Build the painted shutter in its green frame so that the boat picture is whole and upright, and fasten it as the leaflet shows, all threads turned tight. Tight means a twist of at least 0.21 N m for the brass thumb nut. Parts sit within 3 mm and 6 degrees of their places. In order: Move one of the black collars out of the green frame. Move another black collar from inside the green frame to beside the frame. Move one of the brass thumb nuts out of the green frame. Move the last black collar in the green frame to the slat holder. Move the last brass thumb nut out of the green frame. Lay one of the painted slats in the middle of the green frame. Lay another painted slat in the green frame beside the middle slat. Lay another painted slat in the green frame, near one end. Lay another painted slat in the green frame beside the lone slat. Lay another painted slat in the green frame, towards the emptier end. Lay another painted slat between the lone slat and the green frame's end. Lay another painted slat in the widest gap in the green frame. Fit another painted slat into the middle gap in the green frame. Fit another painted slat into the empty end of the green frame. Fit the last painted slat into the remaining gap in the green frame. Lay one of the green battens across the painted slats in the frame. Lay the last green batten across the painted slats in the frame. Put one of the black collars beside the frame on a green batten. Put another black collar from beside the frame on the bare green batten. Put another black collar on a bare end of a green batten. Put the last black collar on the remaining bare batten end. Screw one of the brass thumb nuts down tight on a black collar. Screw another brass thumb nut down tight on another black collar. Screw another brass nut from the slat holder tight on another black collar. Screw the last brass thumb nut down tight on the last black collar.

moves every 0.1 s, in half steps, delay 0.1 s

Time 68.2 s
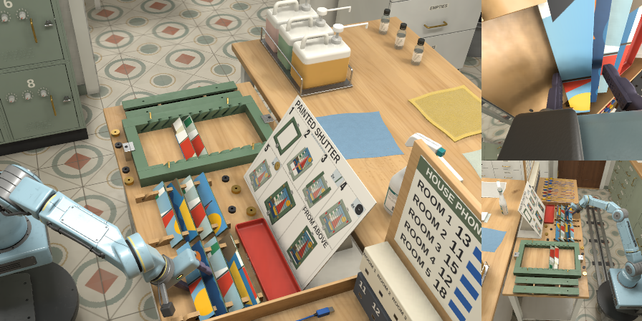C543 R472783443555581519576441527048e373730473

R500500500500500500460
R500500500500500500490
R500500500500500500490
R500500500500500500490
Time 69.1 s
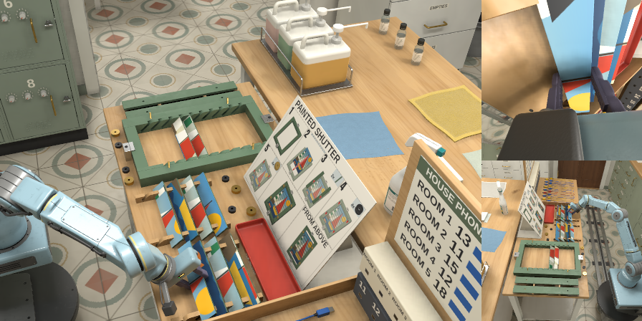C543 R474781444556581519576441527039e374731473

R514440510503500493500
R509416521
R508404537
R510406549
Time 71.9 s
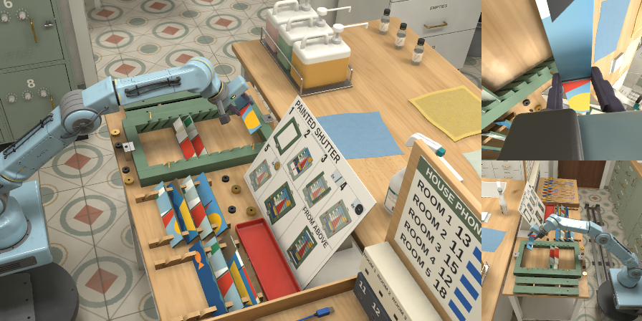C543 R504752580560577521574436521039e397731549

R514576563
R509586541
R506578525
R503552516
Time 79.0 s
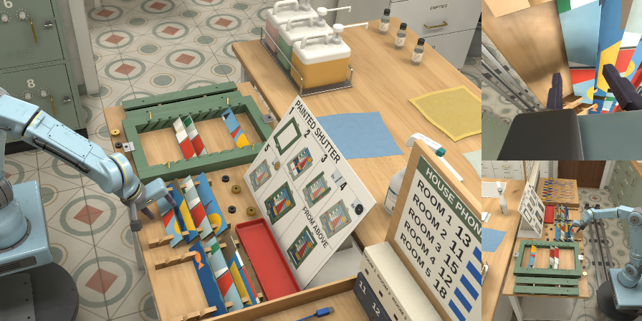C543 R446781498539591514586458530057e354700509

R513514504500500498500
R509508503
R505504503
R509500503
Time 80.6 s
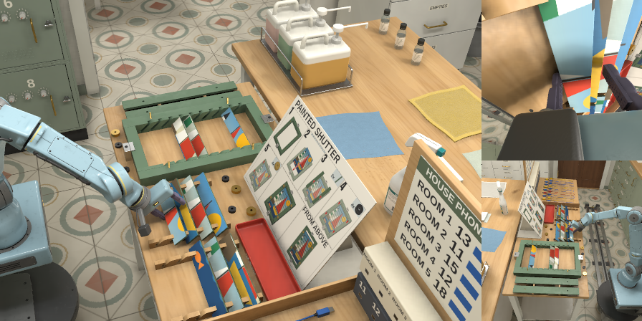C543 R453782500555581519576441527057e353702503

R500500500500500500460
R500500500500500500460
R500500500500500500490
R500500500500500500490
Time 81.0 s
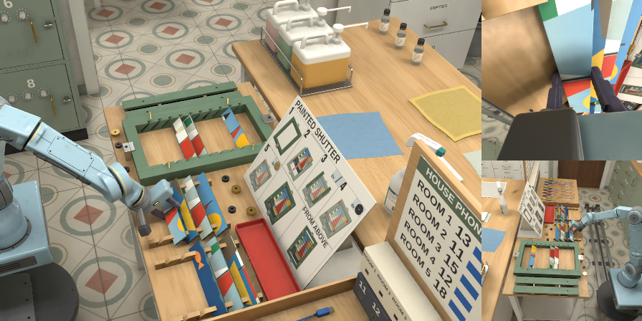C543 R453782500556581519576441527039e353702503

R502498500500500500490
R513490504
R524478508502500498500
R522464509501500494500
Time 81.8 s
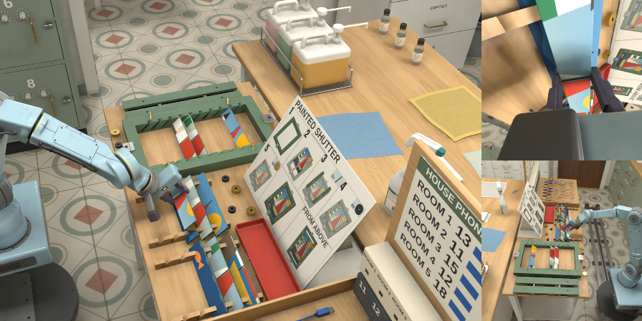C543 R462772511559578520574437526039e356701509

R544494598
R545498600502502500500e539510552
R545498602
R545498600
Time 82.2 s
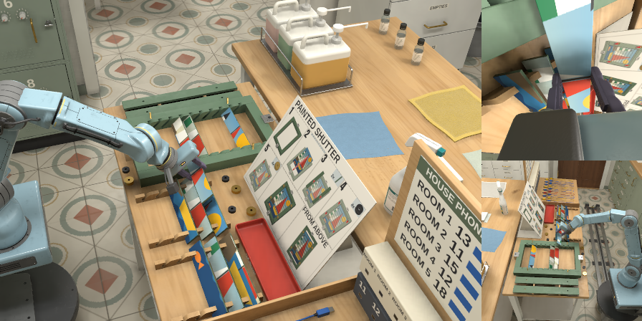C543 R472771533559578520574437524039e364703520

R547500600
R545500600502502500500
R545500600
R544500598
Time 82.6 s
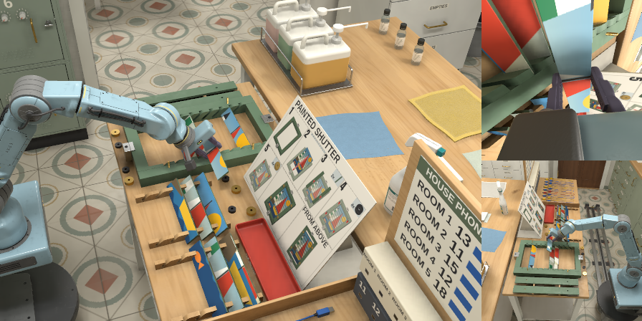C543 R482771555559578521574437523039e374708532

R547500600
R547500600502502498500
R545500600
R542500596502502500500
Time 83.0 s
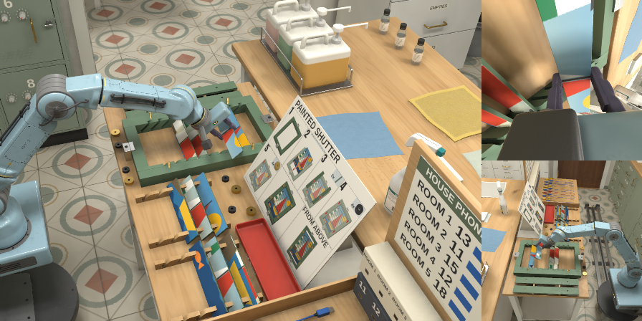C543 R492771577560577521574437522039e384717546

R541502589
R528512558
R512518526
R503514508
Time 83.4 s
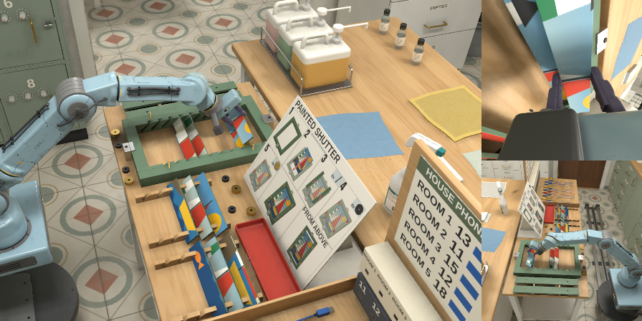C543 R498774591560577521574437522039e390726555

hold
hold
hold
R502500500
hold
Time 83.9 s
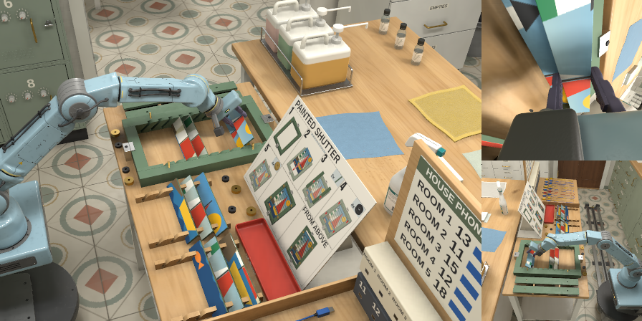C543 R499774591560577521574436521039e391726555

R500500500
hold
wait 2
R500506498502500498500
R497512494
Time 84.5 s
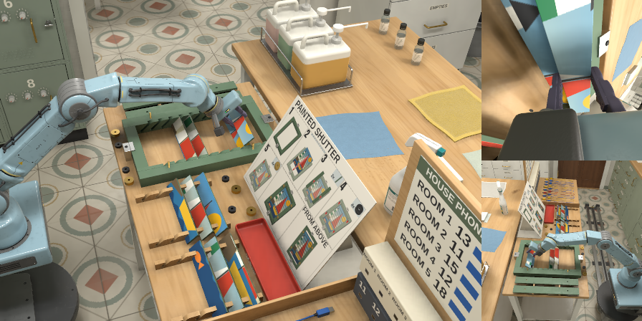C543 R499775591561577521574436521039e390726555

R497512492
R497508492
R495510493
R491510495
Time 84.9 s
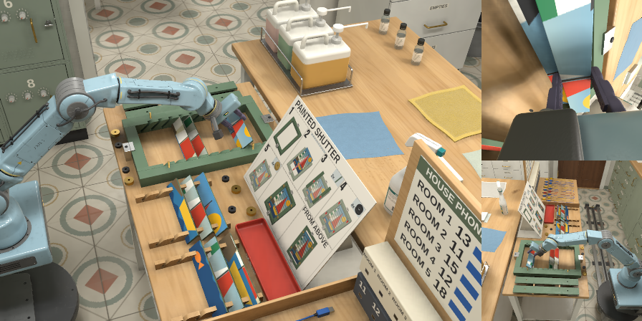C543 R498777590561576521573435521039e389724554

R489512496500496500500
R487512496498494498500
R485514496
R485512496498498500500
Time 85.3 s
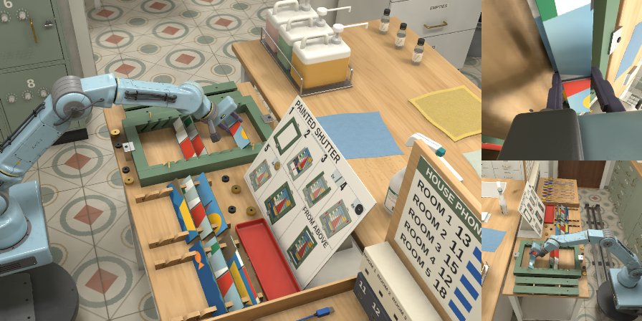C543 R495779589561576521572435524039e388722553

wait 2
R500500500
hold
R500500500500500500518
hold
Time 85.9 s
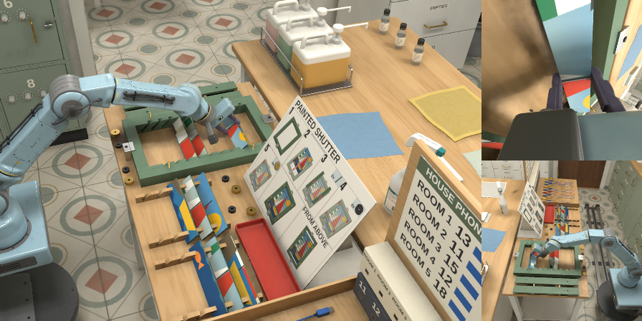C543 R494780588561576521572435525039e387721552

hold
hold
R498502500
R487506496497500507500
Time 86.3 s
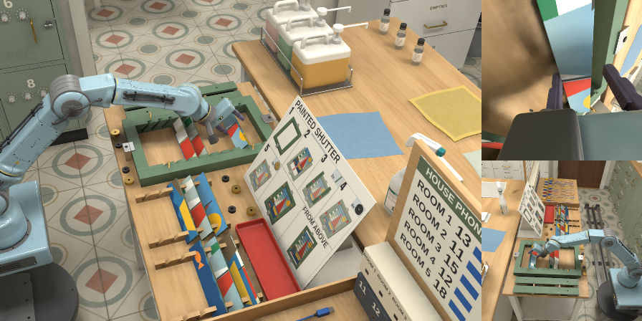C543 R494780588561576521572435525057e387721552

R476512492494500515500
R476512492492500524500
R481508493490500528500
R483496495492500524500e509512515
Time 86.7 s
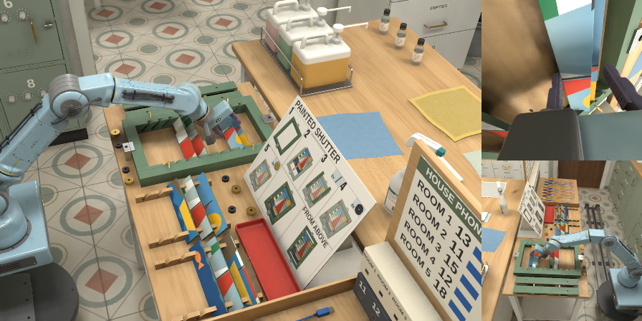C543 R489782587550585517580447528057e388722553

R481482493493500519500
R479468493496500511500
R479460485
R473464458
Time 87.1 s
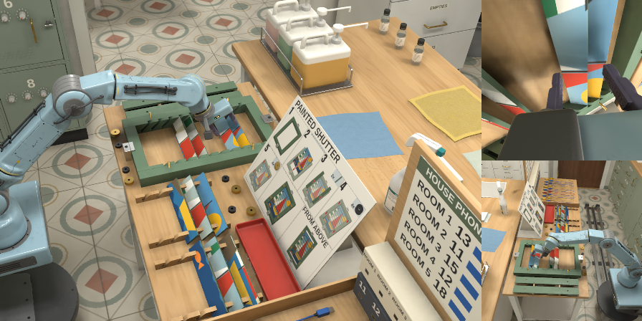C543 R486779586540590514585457530057e387722554

R469476424
R468486406
R466494406
R466498406
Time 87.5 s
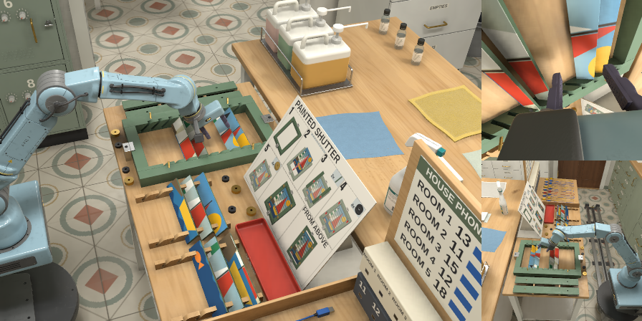C543 R478773569541590514585457530057e378711543

R466500404
R466500404
R466500406
R466500406
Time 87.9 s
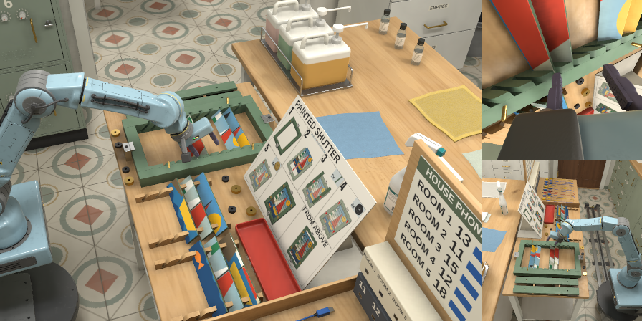C543 R471772548541590514585457530057e370705532

R466502404
R466500406
R468500406
R466502404
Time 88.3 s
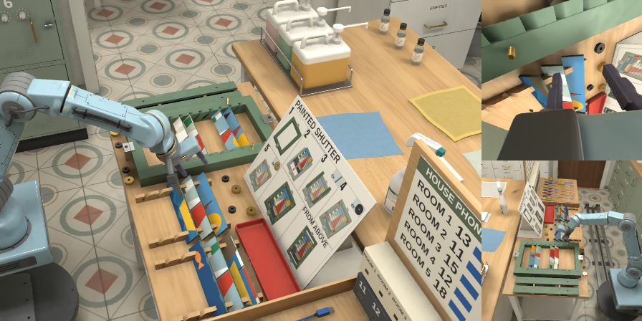C543 R463772527541590514585457530057e363702523

R467506408
R469516412
R473526419
R480526442
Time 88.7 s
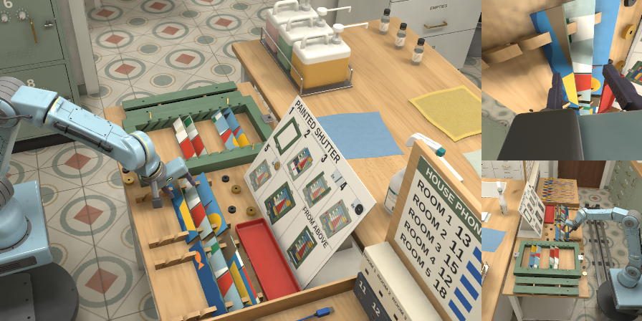C543 R456775507540590514585457530057e360701516

R489522467
R496512487
R499504496
hold
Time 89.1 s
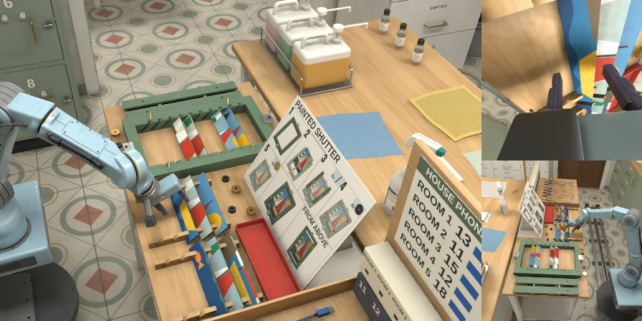C543 R454779500540590514585457530057e360702514

hold
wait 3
R509510503498500502500
R519520507
R519522507
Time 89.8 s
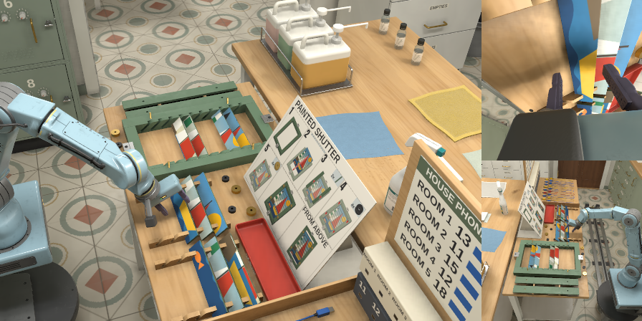C543 R455780501539591513586459530057e362703514

R513514504
R509506503
R507502503
R507500503
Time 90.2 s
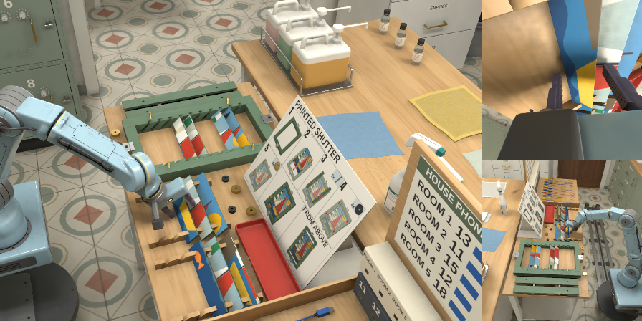C543 R458783502539591513586459530057e365704514

R511500502502500498500
R513500504504500489500
R513500504507498479500
R511498504508498476500
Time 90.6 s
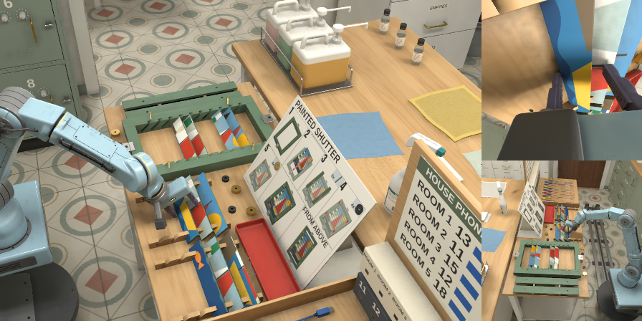C543 R460783502542589514584455530057e365704513

R511498504507500479500
R509498503504500487500
hold
hold
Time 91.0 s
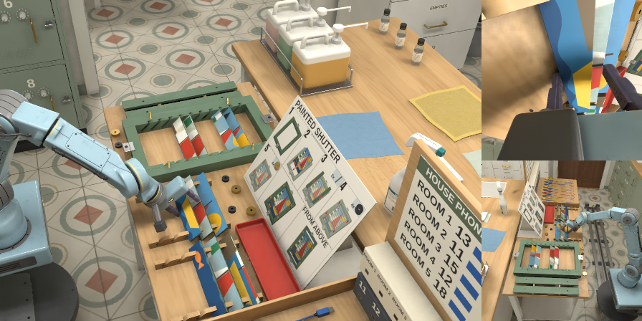C543 R462782503555581519577442528057e362704509

hold
hold
R500500500500500500460
R500500500500500500460
R500500500500500500460
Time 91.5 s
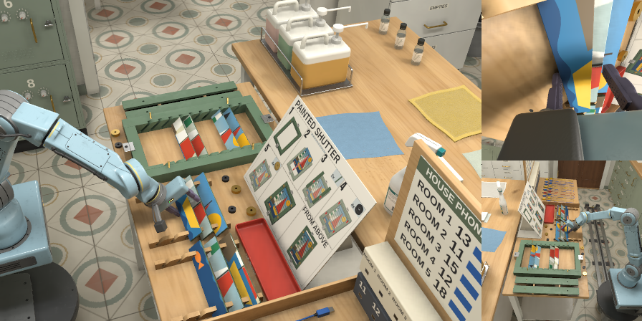C543 R462782503555581519577442528049e362704509

R500500500500500500460
R500500500500500500460
hold
hold
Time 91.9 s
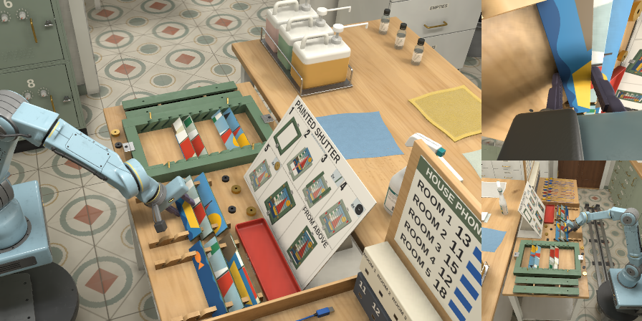C543 R462782503555581519577442527039e362704509

hold
R507494503
R517484507502500498500
R524472510501500496500
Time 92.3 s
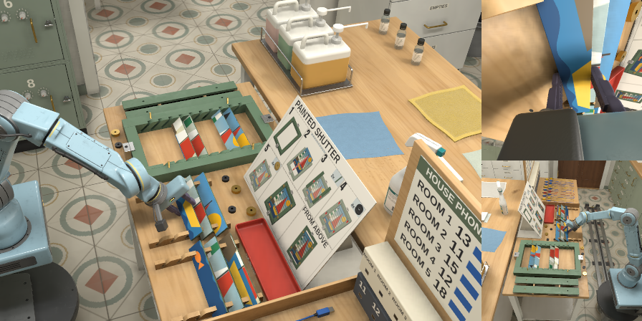C543 R464781504556581519576441527039e363704509

R521458507503500493500
R508452527503500493500e487488522
R490456562501502496500e475480543
R479468595502502498500e468476552
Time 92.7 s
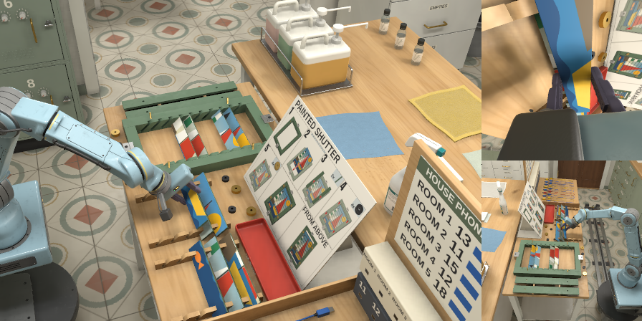C543 R466773508559578520574438526039e362703511

R476482599
R474492603
R474498603502502502500
R474500602
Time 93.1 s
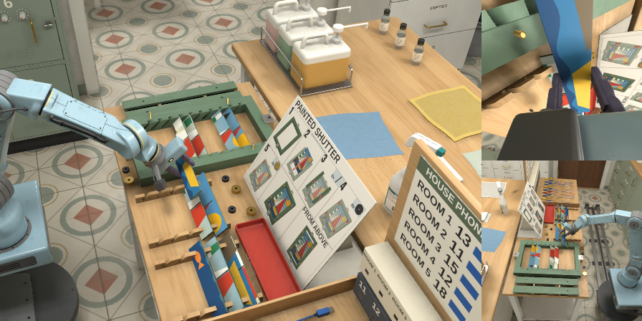C543 R460769534559578520574437524039e354698525

R474500603
R474500603502502500500
R476502601
R476508599
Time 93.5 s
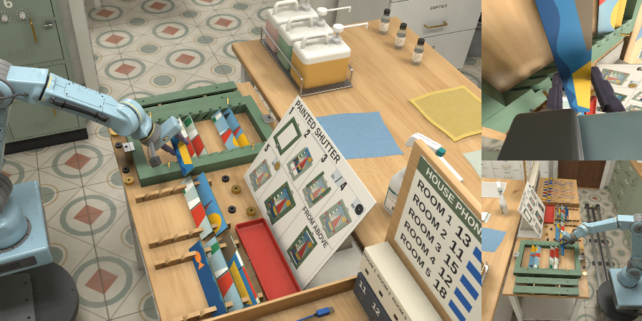C543 R455769556559578521574437523039e350696533

R477516597502500500500
R483522580502502500500
R488522551
R492516526
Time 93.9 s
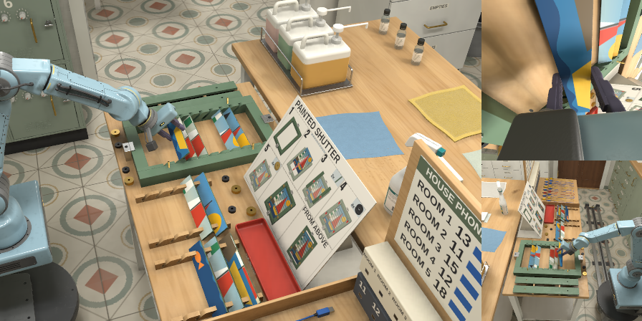C543 R451773573560578521574437522039e350697540

R497506509
hold
hold
hold
hold
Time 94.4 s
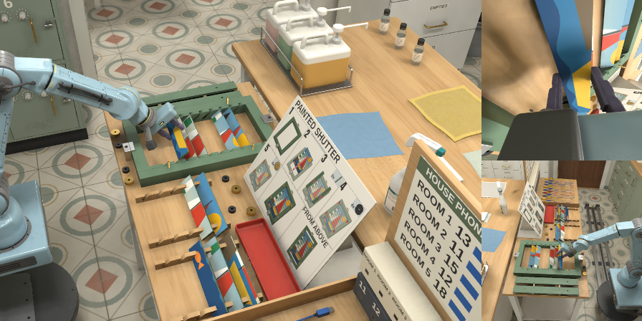C543 R450774575560578521575437522039e350697542

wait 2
R500506498502502498500
R499512494
R497512492
R497508492
